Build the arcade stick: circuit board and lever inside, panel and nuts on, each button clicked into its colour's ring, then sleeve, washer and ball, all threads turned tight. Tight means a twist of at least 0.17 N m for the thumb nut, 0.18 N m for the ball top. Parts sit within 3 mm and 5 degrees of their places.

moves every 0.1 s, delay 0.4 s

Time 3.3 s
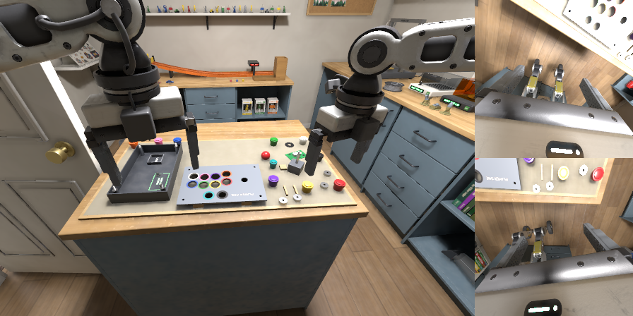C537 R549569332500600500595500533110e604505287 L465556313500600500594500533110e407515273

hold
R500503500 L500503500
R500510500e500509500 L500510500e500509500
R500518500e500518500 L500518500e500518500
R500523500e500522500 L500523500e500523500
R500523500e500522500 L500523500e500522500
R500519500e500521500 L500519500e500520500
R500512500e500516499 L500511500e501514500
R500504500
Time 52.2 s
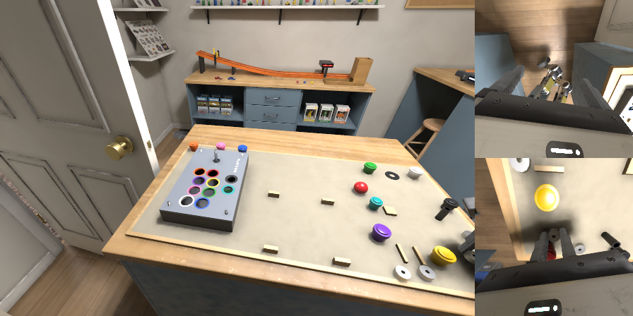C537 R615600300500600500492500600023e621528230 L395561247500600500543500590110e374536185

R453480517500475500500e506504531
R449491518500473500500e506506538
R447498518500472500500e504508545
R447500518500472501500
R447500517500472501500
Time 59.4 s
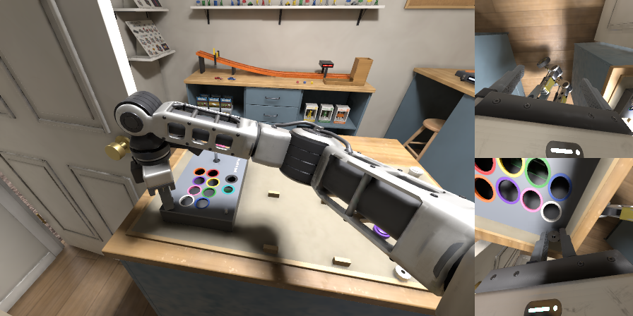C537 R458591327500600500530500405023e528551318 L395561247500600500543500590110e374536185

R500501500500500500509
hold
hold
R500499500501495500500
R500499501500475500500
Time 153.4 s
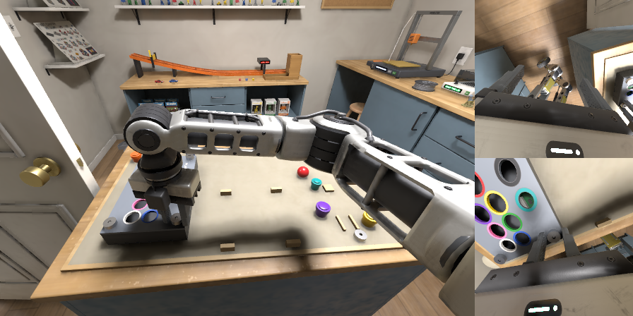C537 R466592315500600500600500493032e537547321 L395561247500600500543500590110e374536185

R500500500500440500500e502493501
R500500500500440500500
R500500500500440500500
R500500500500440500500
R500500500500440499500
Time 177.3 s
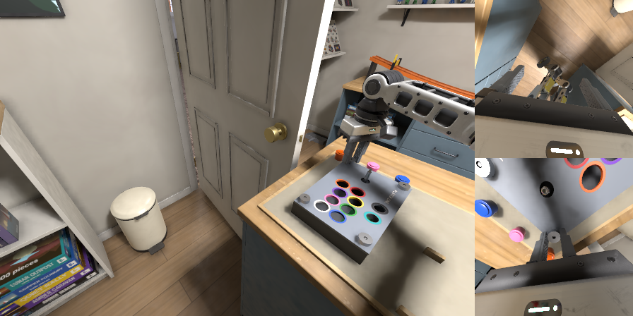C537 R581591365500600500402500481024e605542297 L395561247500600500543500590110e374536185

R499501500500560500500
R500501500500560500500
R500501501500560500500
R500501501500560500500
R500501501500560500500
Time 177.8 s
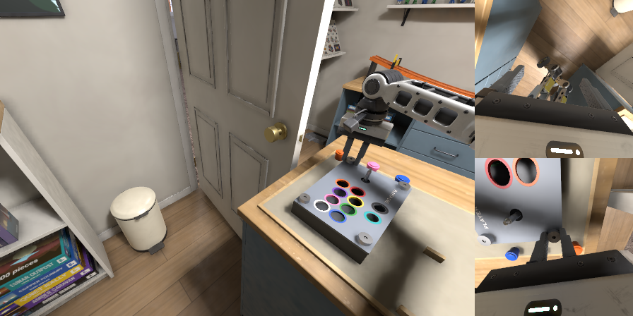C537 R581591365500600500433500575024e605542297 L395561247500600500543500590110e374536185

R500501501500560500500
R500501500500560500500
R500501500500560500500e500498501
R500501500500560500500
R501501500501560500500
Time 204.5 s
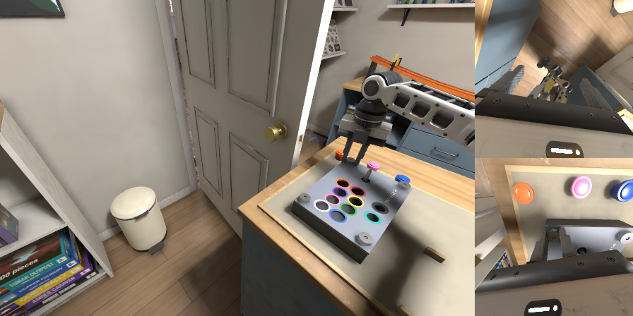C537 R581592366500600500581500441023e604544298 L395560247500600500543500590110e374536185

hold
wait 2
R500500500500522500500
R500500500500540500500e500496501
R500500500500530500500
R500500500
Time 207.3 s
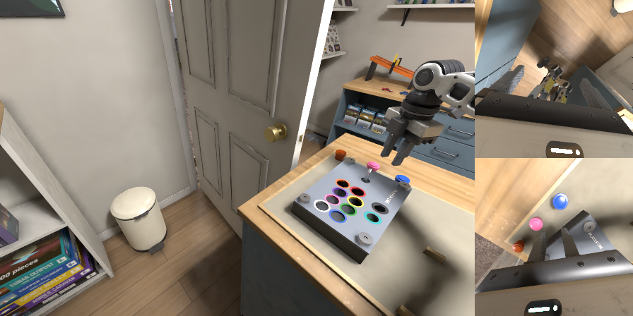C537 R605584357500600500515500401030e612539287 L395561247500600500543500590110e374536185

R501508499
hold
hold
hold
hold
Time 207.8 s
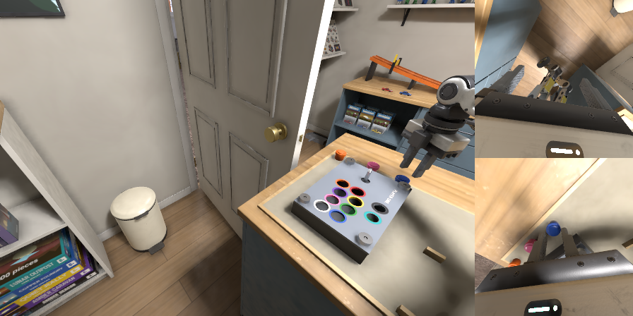C537 R616591353500600500515500401030e616538281 L395561247500600500543500590110e374536185

R498507501
R496513501
R497514501
R499511500
R500507500
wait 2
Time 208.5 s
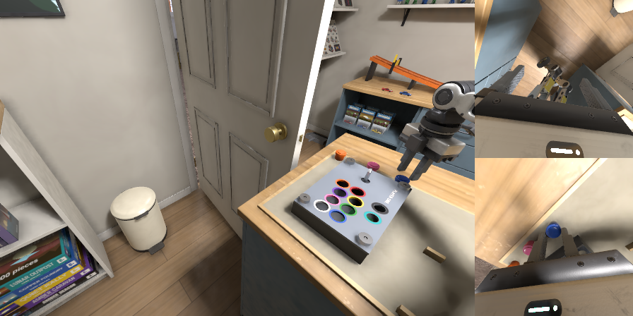C537 R615594354500600500515500401030e616538281 L395561247500600500543500590110e374536185

R500501500500500500488
hold
hold
hold
hold
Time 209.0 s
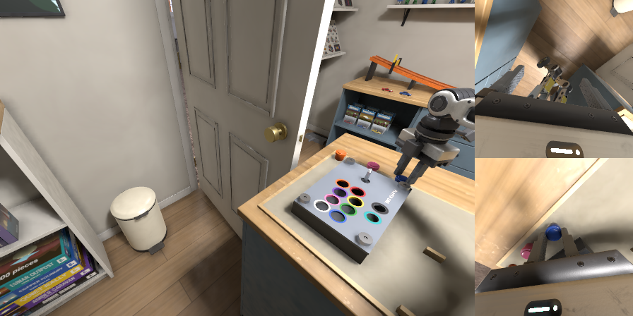C537 R615597354500600500515500401030e616538282 L395561247500600500543500590110e374536185

R500501500500500500494
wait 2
R500490500
R498478499
R492465496
R485458492500499500500
R474462485
R464473479500499500500
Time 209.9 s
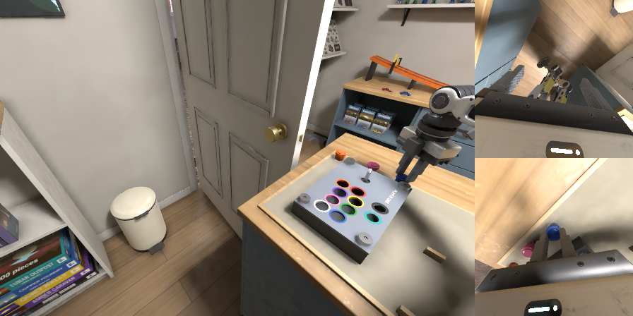C537 R615596354500600500515500401023e616538281 L395561247500600500543500590110e374536185

R458486475
R455495474499499501500
R453500473499499501500
R453501473499499501500
R453501473499498501500
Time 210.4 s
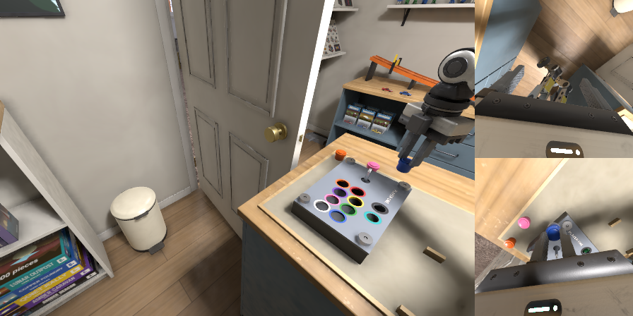C537 R601576346501600501517501401023e618535277 L395561247500600500543500590110e374536185

R453501473
R453501473500499500500
R453501473500499500500
R456503475
R462506478499499501500
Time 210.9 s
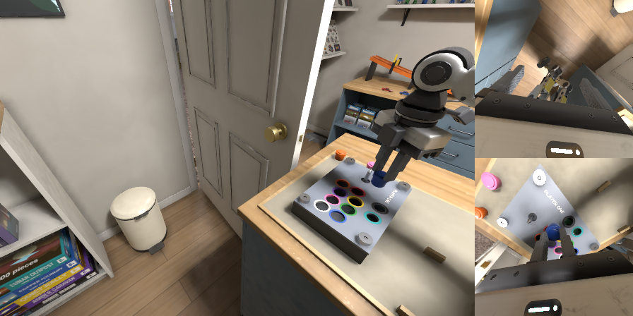C537 R579576333500600500519500402023e619534274 L395561247500600500543500590110e374536185

R476511486
R490513494
R497509499
R499504500
hold
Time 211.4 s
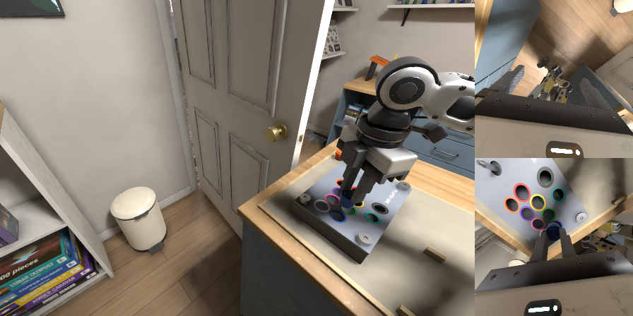C537 R554578319501600500521500402023e615537283 L395561247500600500543500590110e374536185

hold
hold
R500506500
R500513500
R500516500
R500517500
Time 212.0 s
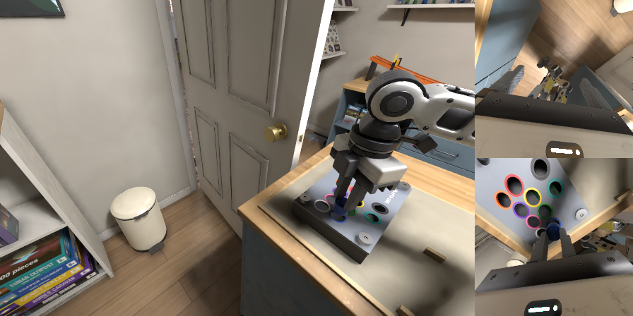C537 R552581318500600500521500402023e614538284 L395561247500600500543500590110e374536185

R500514500
R500510500
R500505500
hold
R500501500
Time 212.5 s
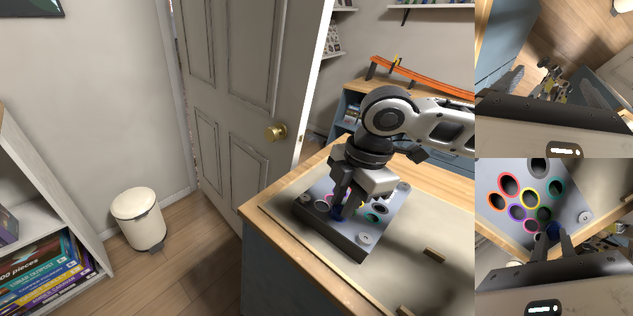C537 R552587318500600500521500402023e615539283 L395561247500600500543500590110e374536185

hold
R500502500
R500505500
R500510500
R500514500
R500517500
R500517500
R500517500
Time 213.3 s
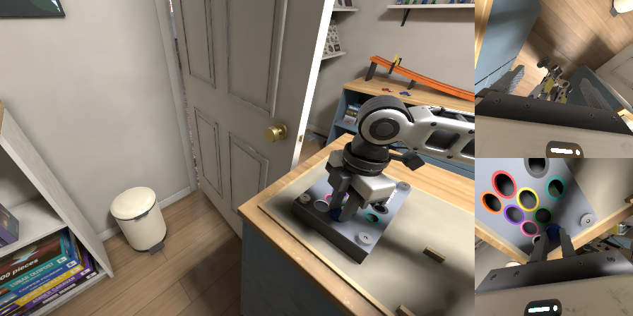C537 R552590318500600500521500402023e615539283 L395561247500600500543500590110e374536185

hold
R500516500
R500511500
R500506500
R500502500
R500499500
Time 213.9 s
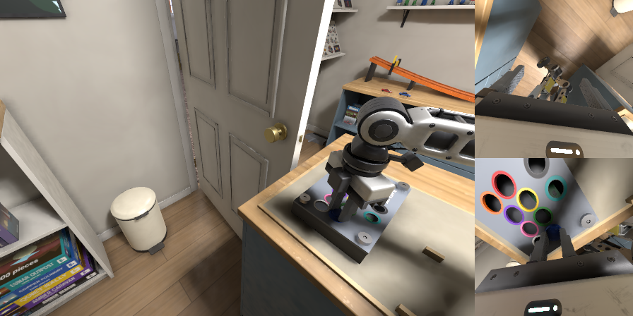C536 R553590319500600500521500402023e615539283 L395561248500600501543500590110e375536186

hold
R499498500
hold
hold
R500498500500500500510
R500498500500500500506
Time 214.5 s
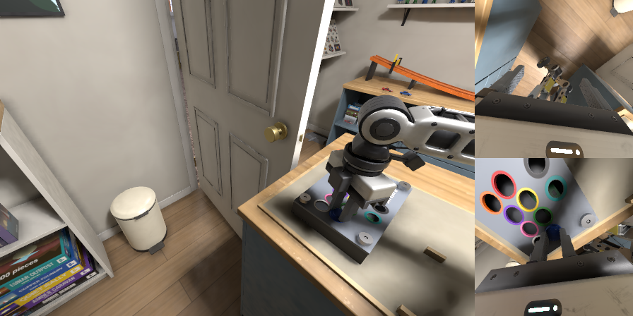C537 R553590318500600500521500402023e615539282 L395560247500600500543500590110e374536185

R500499500
hold
hold
hold
R501492502500499500500
R503484507500498500500
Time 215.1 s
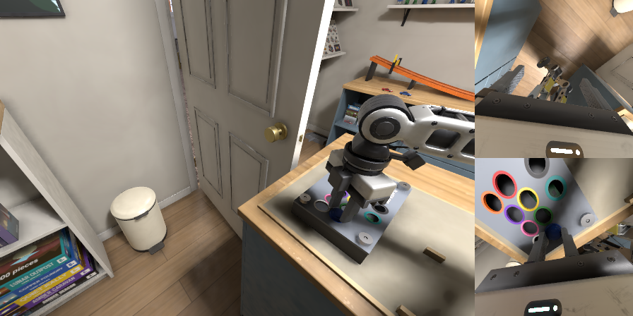C537 R553590318500600500521500402029e615539283 L395560247500600500543500590110e374536185

R510487522500495500500
R517495537500492500500e497499507
R521499545500491500500
R522500546500491500500
R522501545500490500500
R521500546501490500500
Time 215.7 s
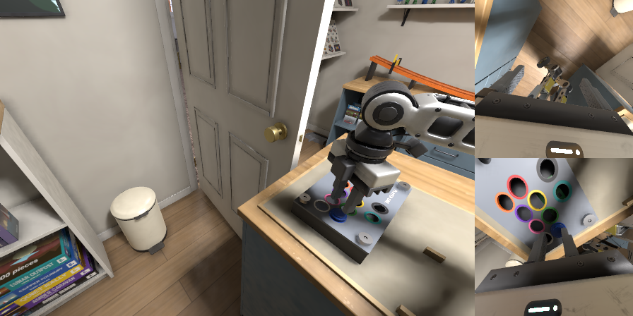C537 R555585323500600500525500403029e615539284 L395561247500600500543500590110e374536185

R521500546501490500500
R521500546501490499500e483503522
R522500546501491499500e481500523
R522499547501491499500
R522500547501490500500
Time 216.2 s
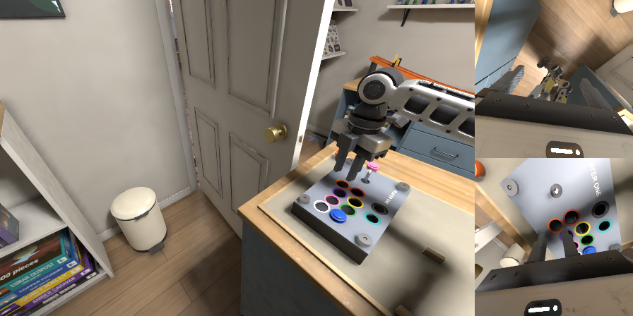C537 R566585347499600499541500409029e610542291 L395561247500600500543500590110e374536185

R521502546501490500500
R518506539501492499500
R514511533501493499500
R510513522
R505514510500498499500
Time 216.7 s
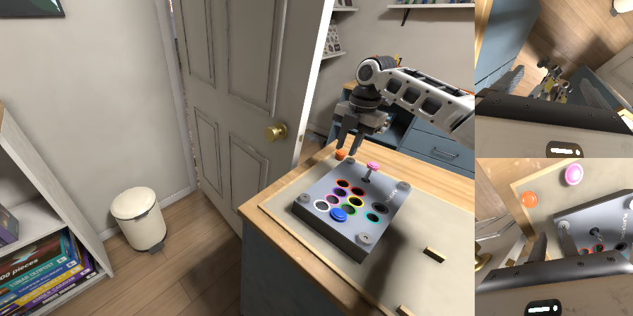C537 R578584372499600500557500418029e598542304 L395560247500600500543500590110e374536185

R502511503
hold
hold
hold
R500501500
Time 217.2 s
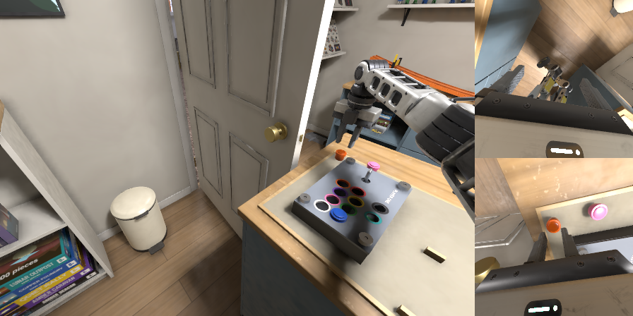C537 R585590386500600500565500424029e582541315 L395560247500600500543500590110e374536185

hold
hold
R500506500
R501513500
R500515500
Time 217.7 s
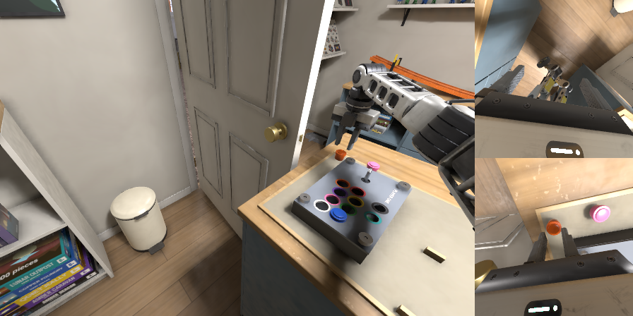C537 R585591386500600500565500424029e582541315 L395560247500600500543500590110e374536185

R500511500
R500506500
hold
hold
R500501500500500500488
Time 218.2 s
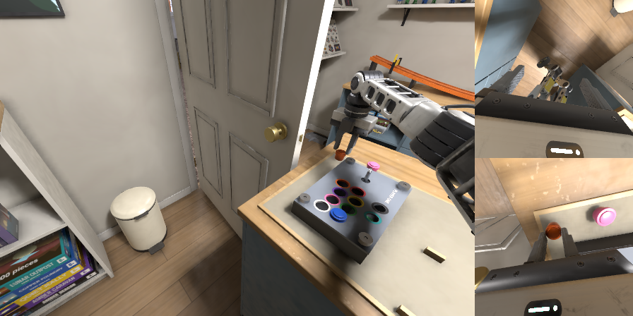C537 R585596386500600500565500424029e582543315 L395560247500600500543500590110e374536185

hold
hold
hold
hold
hold
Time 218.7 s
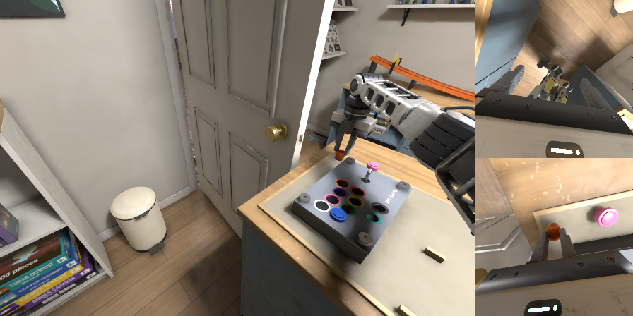C537 R585597387500600500565500424023e582544315 L395560247500600500543500590110e374536185

R500492500
R499481499
R497467493
R494460485
R489466474500499500500
R485477464e535498476
R482488457499499501500e535500472
R480495454499498501500e531500472
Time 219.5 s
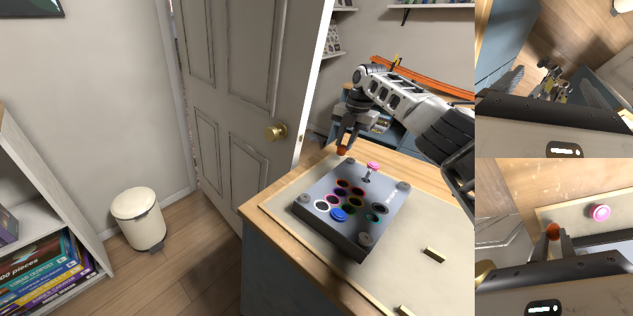C537 R584589385500600500565500424023e585541313 L395560247500600500543500590110e374536185

R480500453
R480501454499499501500
R481501456499499501500
R482502460
R487506472499499500500
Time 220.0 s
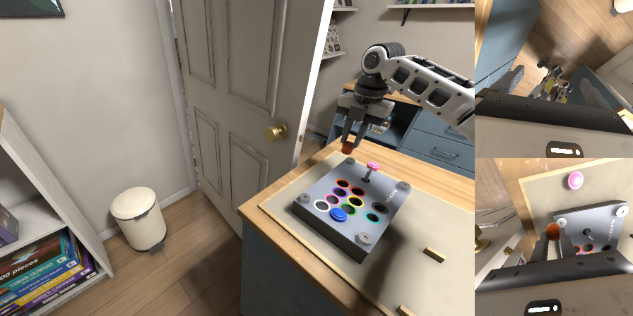C537 R577578369500600501567500426023e602540301 L395561247500600500543500590110e374536185

R493510486
R498508496
R499504500
hold
hold
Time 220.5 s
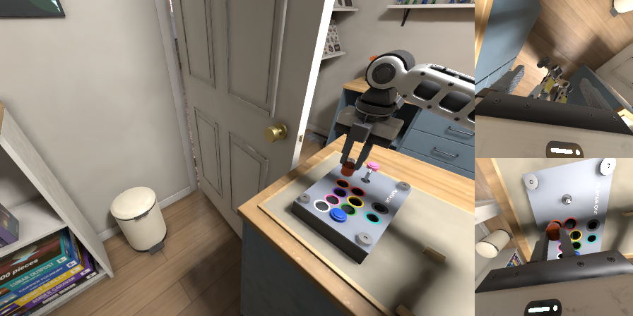C537 R567579345501600501569500427023e611539290 L395561247500600500543500590110e374536185

R500500500
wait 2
R500506500
R501513500
R501517500
R500517500
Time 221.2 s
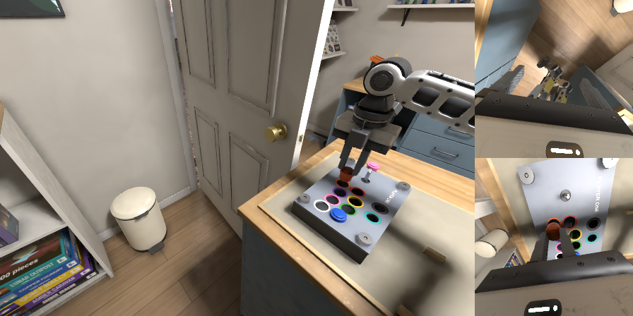C537 R566581344500600500569500427023e611539289 L395561247500600500543500590110e374536185

R500514500
R500510500
R500505500
hold
hold
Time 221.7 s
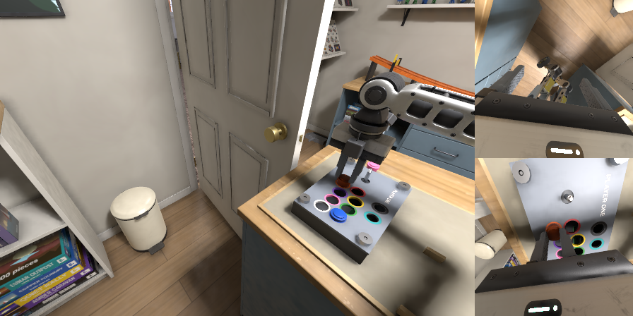C537 R566588344500600500569500427023e612540288 L395561247500600500543500590110e374536185

R500505500
R500510500
R500514500
R500517500
R500518500
R500517500
hold
